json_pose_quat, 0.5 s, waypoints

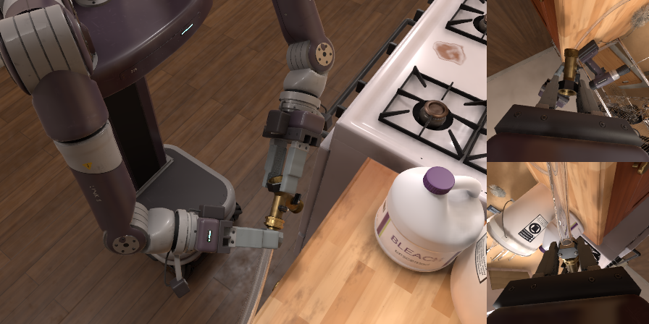R 582 -233 123, 72 62 -32, -52 17 -84, 37. L 553 -153 164, 30 -80 -52, 80 -9 60, 35. Camera 725 -487 777, -33 45 -83, 80 60 0
{"right": {"position": [0.582, -0.233, 0.123], "rotation": [0.572, -0.634, 0.509, -0.107], "gripper": 0.037}, "left": {"position": [0.553, -0.153, 0.164], "rotation": [0.480, 0.730, 0.475, -0.107], "gripper": 0.035}}

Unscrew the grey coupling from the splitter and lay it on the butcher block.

{"right": {"position": [0.582, -0.233, 0.125], "rotation": [0.578, -0.633, 0.503, -0.112], "gripper": 0.000}, "left": {"position": [0.563, -0.150, 0.165], "rotation": [0.347, 0.442, 0.735, -0.379], "gripper": 0.000}}
